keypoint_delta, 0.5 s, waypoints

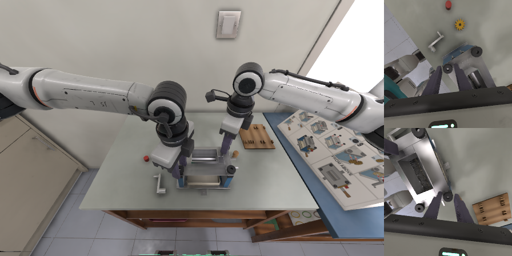R 130 393 287, 0 100 0, 51 0 86, 37. L -40 392 195, 1 100 2, 40 -2 91, 37. Base. Head 0 46. Camera 525, 0 72 70, 100 0 0

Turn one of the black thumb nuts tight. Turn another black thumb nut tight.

R500500500563500503437499497 L501500500436501489560500511 B500500500 E499500
